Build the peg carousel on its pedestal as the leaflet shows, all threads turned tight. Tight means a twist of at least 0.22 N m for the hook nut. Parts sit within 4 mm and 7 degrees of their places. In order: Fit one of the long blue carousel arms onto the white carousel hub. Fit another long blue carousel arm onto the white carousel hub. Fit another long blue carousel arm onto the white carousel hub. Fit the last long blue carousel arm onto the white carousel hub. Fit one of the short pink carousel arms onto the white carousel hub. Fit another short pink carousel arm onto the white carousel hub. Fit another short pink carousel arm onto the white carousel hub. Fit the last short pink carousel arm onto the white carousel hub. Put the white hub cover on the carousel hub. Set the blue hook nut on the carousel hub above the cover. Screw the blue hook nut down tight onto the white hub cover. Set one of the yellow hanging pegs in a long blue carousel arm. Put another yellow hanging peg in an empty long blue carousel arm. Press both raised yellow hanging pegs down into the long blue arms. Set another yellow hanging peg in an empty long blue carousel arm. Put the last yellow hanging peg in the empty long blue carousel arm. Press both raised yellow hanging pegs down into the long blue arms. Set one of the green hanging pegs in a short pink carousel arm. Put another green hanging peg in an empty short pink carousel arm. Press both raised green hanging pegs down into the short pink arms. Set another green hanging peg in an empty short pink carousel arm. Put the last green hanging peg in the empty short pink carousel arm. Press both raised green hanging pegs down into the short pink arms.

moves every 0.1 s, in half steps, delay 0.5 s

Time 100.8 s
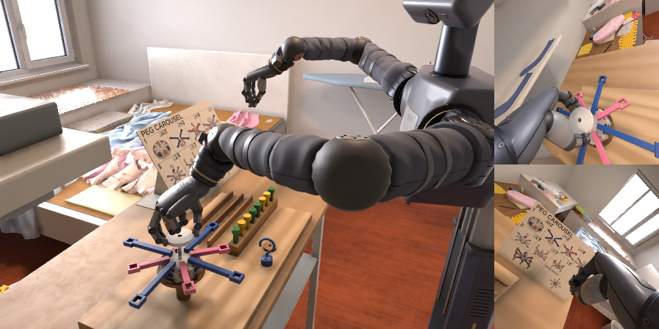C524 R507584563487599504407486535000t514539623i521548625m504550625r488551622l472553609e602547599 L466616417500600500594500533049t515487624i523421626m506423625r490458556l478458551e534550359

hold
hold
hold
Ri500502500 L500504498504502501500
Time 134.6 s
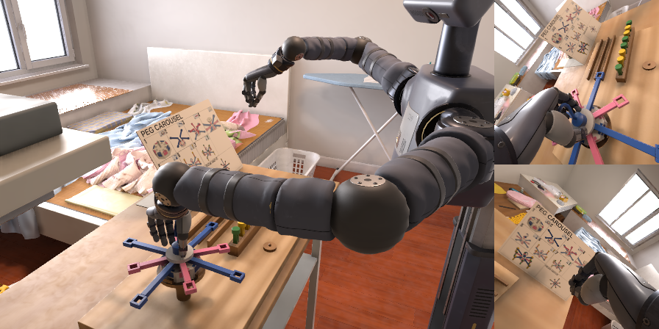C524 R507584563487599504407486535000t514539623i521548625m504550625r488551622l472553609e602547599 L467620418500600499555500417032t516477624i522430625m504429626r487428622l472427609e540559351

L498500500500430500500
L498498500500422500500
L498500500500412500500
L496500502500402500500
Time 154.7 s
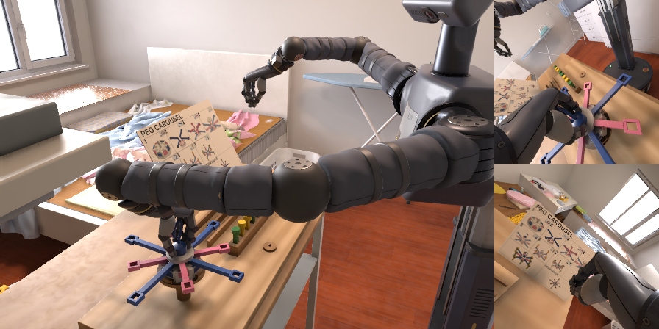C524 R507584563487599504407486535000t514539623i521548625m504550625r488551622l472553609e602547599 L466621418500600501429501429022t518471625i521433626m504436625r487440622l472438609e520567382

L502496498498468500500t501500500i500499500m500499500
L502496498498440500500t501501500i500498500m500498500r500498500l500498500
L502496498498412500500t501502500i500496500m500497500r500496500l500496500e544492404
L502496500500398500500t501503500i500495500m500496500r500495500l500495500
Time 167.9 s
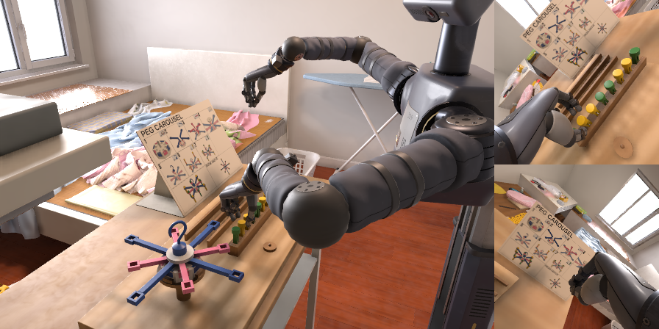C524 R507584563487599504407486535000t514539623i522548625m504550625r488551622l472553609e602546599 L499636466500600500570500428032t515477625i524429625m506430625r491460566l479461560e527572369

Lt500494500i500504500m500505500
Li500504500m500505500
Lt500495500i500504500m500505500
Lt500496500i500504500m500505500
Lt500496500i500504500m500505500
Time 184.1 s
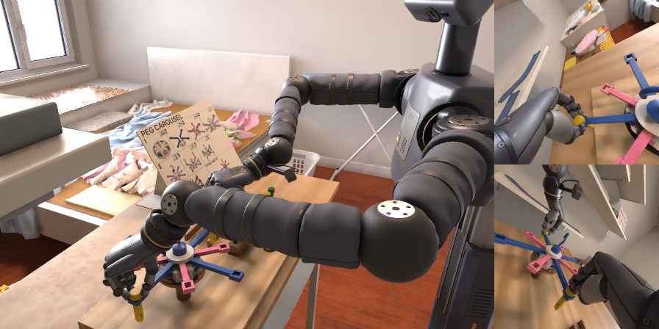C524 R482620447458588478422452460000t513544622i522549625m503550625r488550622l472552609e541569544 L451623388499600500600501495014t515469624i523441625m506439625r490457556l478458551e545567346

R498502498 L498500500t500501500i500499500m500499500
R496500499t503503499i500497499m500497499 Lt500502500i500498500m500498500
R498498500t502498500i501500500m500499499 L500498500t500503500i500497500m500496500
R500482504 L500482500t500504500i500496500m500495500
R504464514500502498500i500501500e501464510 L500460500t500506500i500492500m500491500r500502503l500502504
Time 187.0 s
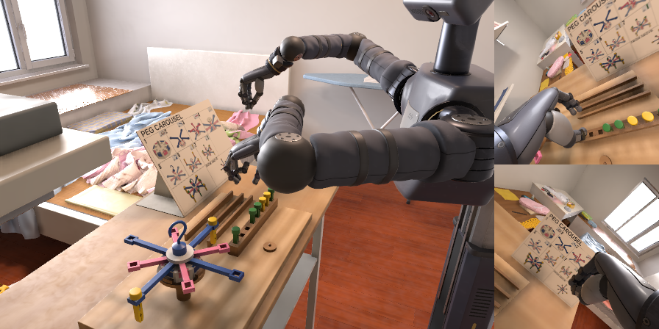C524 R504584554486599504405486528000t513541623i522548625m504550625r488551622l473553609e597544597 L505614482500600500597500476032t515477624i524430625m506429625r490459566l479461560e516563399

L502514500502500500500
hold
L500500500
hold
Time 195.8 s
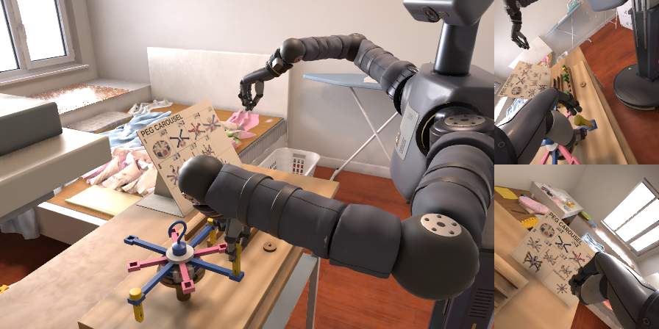C524 R504584554486599504405486528000t513541623i522548625m504550625r488551622l473553609e597544597 L497610403500600502471502404032t515477625i524430626m506430626r490460561l478460555e554567340

L516478579500472498500r500500502
L521490602500462500500r500500502
L524502614498458500500e479490513
L527508616500456500500
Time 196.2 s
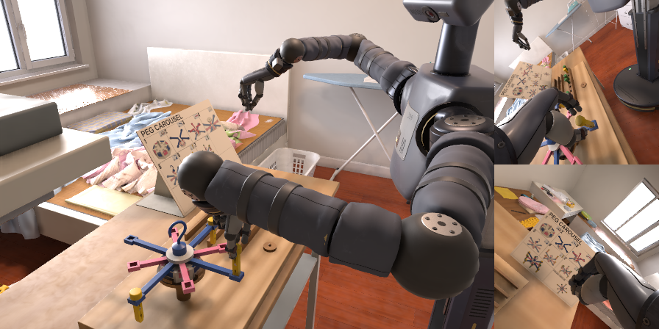C524 R504584554486599504405486528000t513541623i522548625m504550625r488551622l473553609e597544597 L497607403500600502471502404032t515477625i524430625m506430626r490460563l478461559e553566340

L527510616500456500500
L527514616500456500500
L525518616502456502500
L525520616502456502500
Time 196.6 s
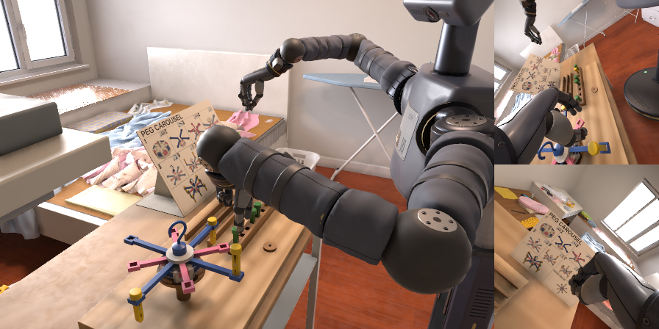C524 R504584554486599504405486528000t513541623i522548625m504550625r488551622l473553609e597544597 L501603421500600501494501400032t515477625i524430625m506430626r490460566l478461559e550565342

L525522616500456500500
L525524616500456500500
L525528616500456500500
L524530614500456500500e443512638
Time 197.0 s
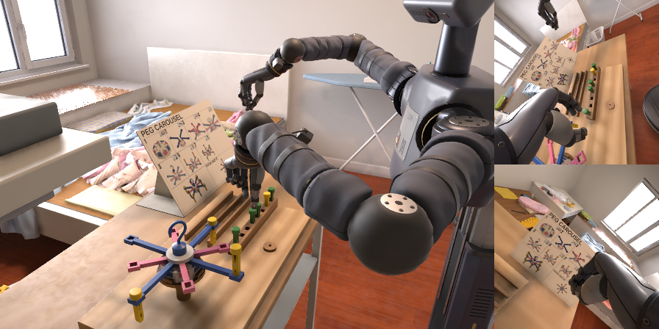C524 R504584554486599504405486528000t513541623i522548625m504550625r488551622l473553609e597544597 L507606450500600500531500405032t515477625i524430625m506430626r490460566l478461559e539565352

L524536612500458502500e455514643
L524540608500458502500
L522544594500462500500
L517544572500472500500
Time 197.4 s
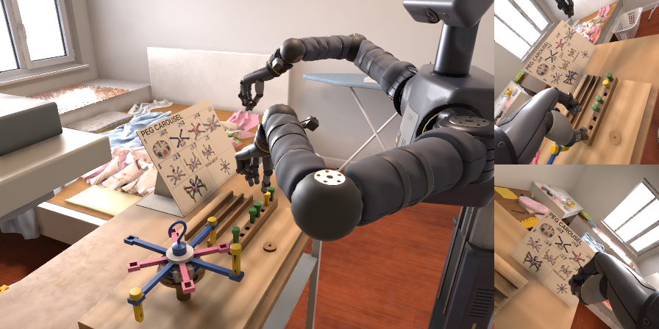C524 R504584554486599504405486528000t513541623i522548625m504550625r488551622l473553609e597544597 L511611472500600500557500418032t515477625i524430625m506430626r490460566l478461559e523566375

L511542543502482500500
L504532518502492502500
L500520502
L500508498500500500500
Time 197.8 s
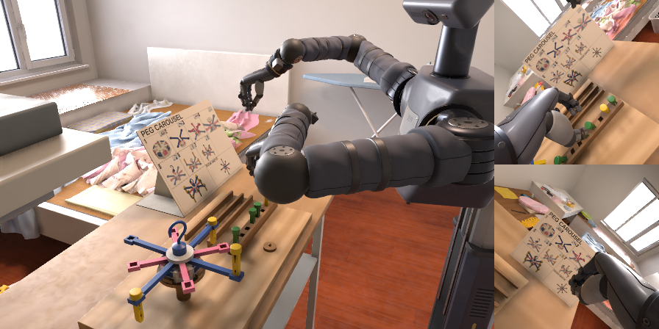C524 R504584554486599504405486528000t513541623i522548625m504550625r488551622l473553609e597545597 L516619497500600500580500439032t515477625i524430625m506430626r490460566l478461559e516571406

hold
hold
hold
L500498500
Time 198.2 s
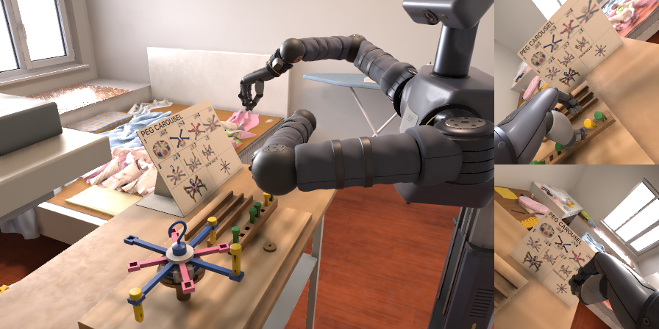C524 R504584554486599504405486528000t513541623i522548625m504550625r488551622l473553609e597545597 L518627505500600500586500449032t515477625i524430625m506430626r490460566l478461559e516576414

Ri501503501
hold
hold
L500516500
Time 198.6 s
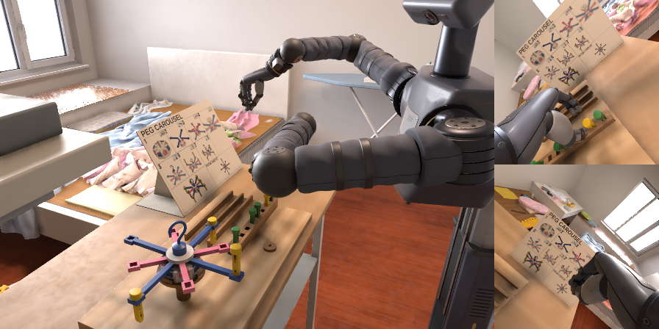C524 R504584554486599504405486528000t513541623i522548625m504550625r488551622l473553609e597545597 L518628505500600500586500449032t515477625i524430625m506430626r490460566l478461559e516576414

Ri500501500 L500530498
L502536498
L500532498
L500524500
L500512500
hold
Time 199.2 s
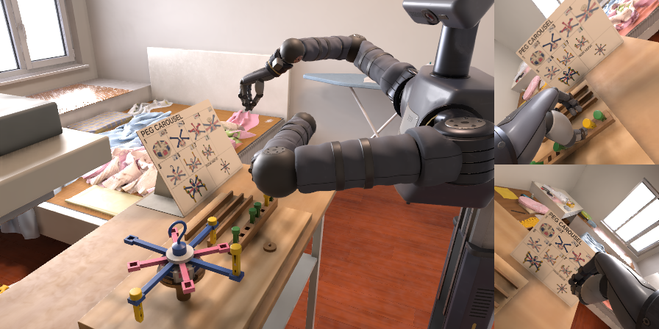C524 R504584554486599504405486528000t513541623i523550625m504550625r488551622l473553609e597545597 L518630505500600500586500449032t515477625i524430625m506430626r490460566l478461559e517578414

L502502500
hold
L500500500
R500498500
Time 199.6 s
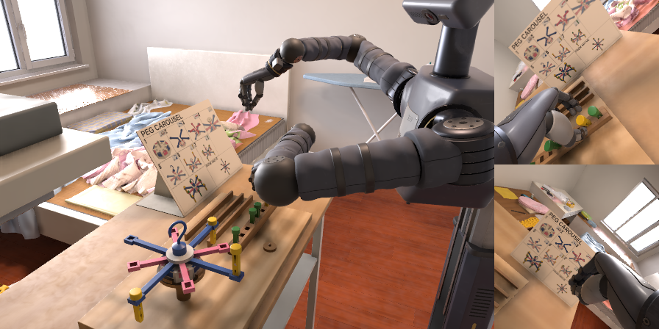C524 R504584554486599504405486528000t513541623i522548625m504550625r488551622l473553609e597545597 L517636505500600500586500449032t515477625i524430625m506430626r490460566l478461559e517581414

R502490504500502500500
R503482510
R507482523500506500500
R512488535500510500500
R513500537500510500500
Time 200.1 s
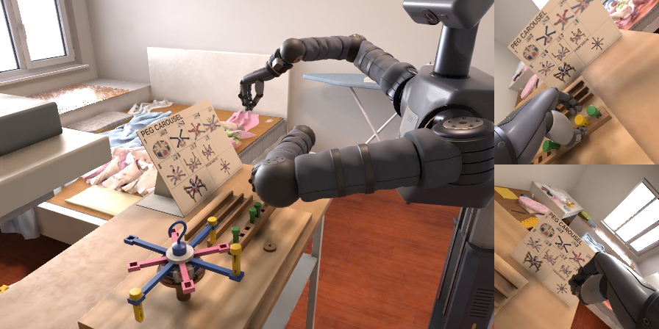C524 R504584554486599504405486528000t513541623i522548625m504550625r488551622l473553609e597545597 L518636505500600500586500449032t515477625i524430625m506430626r490460566l478461559e517582414

R510512533500508500500
R507518521500506500500
R503516508
hold
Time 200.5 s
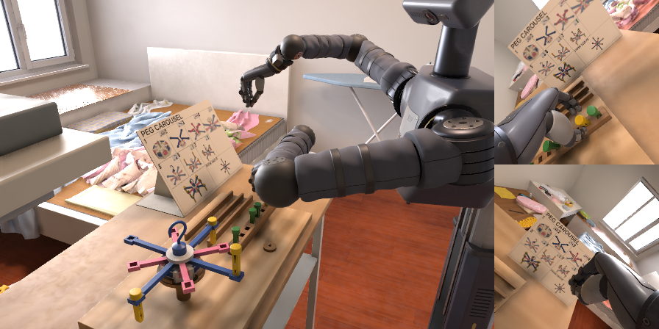C524 R505581557486599505406486531000t513541623i522548625m504550625r488551622l473553609e599545598 L518636505500600500586500449032t515477625i524430625m506430626r490460566l478461559e517582414

hold
R500500500
hold
Lt500494500i500504500m500505500
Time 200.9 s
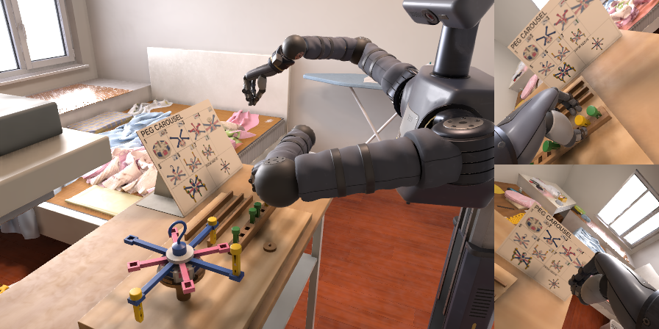C524 R507584564487599505408486536000t513541623i522548625m504550625r488551622l473553609e602548599 L518636505500600500586500449032t515477625i524430625m506430626r490460566l478461559e517582414

Li500505500m500506500
Lt500494500i500505500m500506500
Lt500495500i500505500m500506500
Lt500495500i500505500m500506500
Lt500497500i500505500m500503500
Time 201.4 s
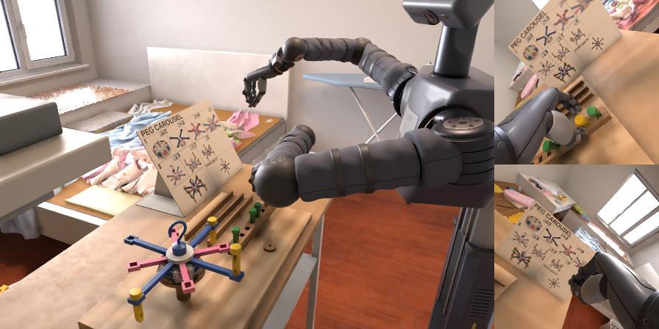C524 R507584564487599505408486536000t513541623i522548625m504550625r488551622l473553609e602548599 L518636505500600500586500449027t515474625i524432625m506432626r490460566l478461559e517582414

Lt500500499i500505500m500500499
Lt500495498i500501499m500504498
Lt500489497i499502499m500506498r500500498l501500499
Lt501487497i499503499m500506498r500500497l501500497
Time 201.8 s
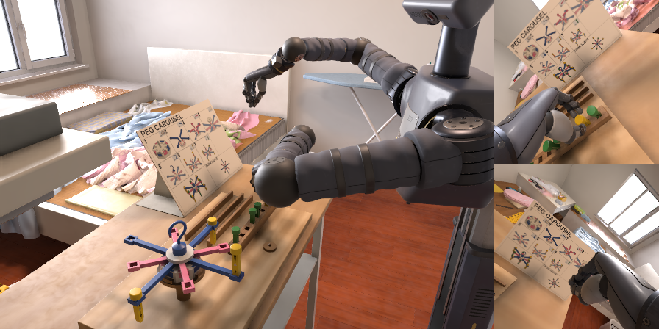C524 R507584564487599505408486536000t513541623i522548625m504550625r488551622l473553609e602548599 L518636505500600500586500449017t515470625i524438625m506438626r490460566l478461559e517582414

L500498500i499504499r500500497
L500490500r500500497l501500497
L500478500m499507497r500500497
L500464500r500500497l500500498
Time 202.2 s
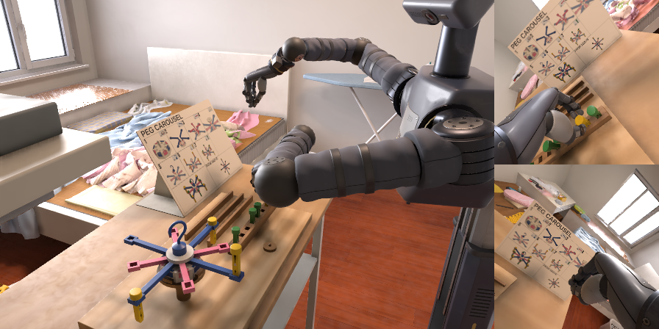C524 R507584564487599505408486536000t513541623i522548625m504550625r488551622l473553609e602548599 L518636505500600500586500449015t515469624i524439625m507439626r490460565l479461559e517582414

L498448498e494466499
L489434489500494500500m500506498r500499497l500500498e493456495
R501500496 L475422477500486500500e494456487
R499502480498494500500 L455422459500476498500t500490497r500499497l500499498e494456470
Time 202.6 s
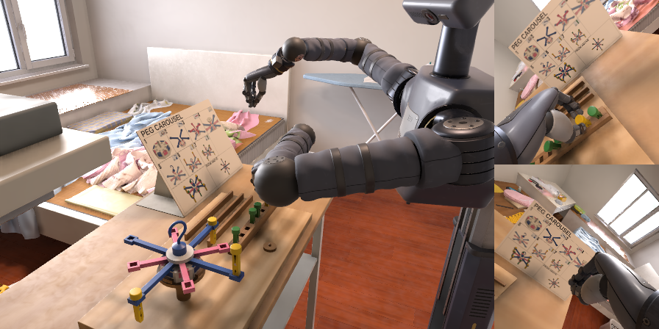C524 R507584564487599505408486536000t513541623i522548625m504550625r488551622l473553609e602548599 L518633505500600500586500449014t516468625i523439626m506439626r490460561l479461555e517581414

R497504458496488500500e489492495 L434430444500466498500
R494504432496480500500 L421442433500460498500
R493506410494474501500 L417452430500456498500t500489497i499505498r499499499l500499499
R492510388490468503500 L414460428500454498500
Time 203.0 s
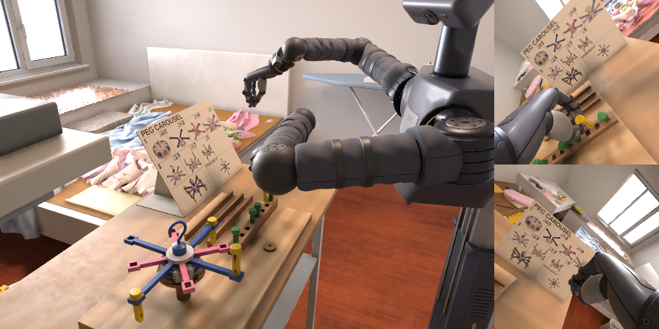C524 R507584563486599505408486536000t513541623i522548625m504550625r488551622l473553609e602548599 L514618501500600500589500455014t516468625i523439626m506439626r490459558l479461553e516572412

R490510374489464505500e449488480 L414466428498454500500t500488497m500507497r500498499l500499499
R490512368489462505500e443486477 L414470428498454500500t500490498m500506498
R491512368491462505500e438492473 L414476426500454498500t500489497
R491512366491460507500e433498468 L412480424500454498500i500504499
